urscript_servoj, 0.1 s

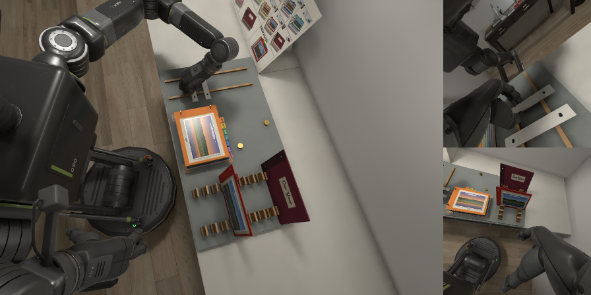R joints 131 64 -72 130 127 -102 84, 251 -189 1104, -43 22 -88, 90 -1 -44, 96, tips 15 -12 123, 23 106 124, 6 106 125, -10 40 66, -22 39 60. L joints 75 66 -73 102 112 -109 -120, 343 338 832, 0 0 -100, 94 34 0, 16, tips 15 -32 124, 23 -63 125, 6 -63 125, -10 -40 61, -21 -40 55. Torso joints 214. Base. Camera 426 -155 1592, 6 33 -94, 99 8 9
servoj([2.2907, 1.1174, -1.2593, 2.2770, 2.2128, -1.7725, 1.4598]) # right
rq_move(0) # right
set_thumb([0.015, -0.012, 0.123]) # right
set_index([0.023, 0.106, 0.124]) # right
set_middle([0.006, 0.106, 0.125]) # right
set_ring([-0.010, 0.040, 0.066]) # right
set_little([-0.022, 0.039, 0.060]) # right
servoj([1.3044, 1.1526, -1.2692, 1.7795, 1.9545, -1.9087, -2.1014]) # left
rq_move(212) # left
set_thumb([0.015, -0.032, 0.124]) # left
set_index([0.023, -0.063, 0.125]) # left
set_middle([0.006, -0.063, 0.125]) # left
set_ring([-0.010, -0.040, 0.061]) # left
set_little([-0.021, -0.040, 0.055]) # left
set_torso([0.214])
set_base([0.000, 0.000, 0.0000])

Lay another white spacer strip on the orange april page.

set_middle([0.005, 0.106, 0.125]) # right
set_ring([-0.010, 0.040, 0.067]) # right
set_little([-0.021, 0.038, 0.060]) # right
servoj([1.3181, 1.1563, -1.2563, 1.7832, 1.9788, -1.9163, -2.0661]) # left
rq_move(251) # left
set_thumb([0.016, -0.039, 0.122]) # left
set_index([0.023, -0.058, 0.124]) # left
set_middle([0.006, -0.060, 0.124]) # left
set_ring([-0.010, -0.040, 0.060]) # left
set_little([-0.020, -0.040, 0.055]) # left
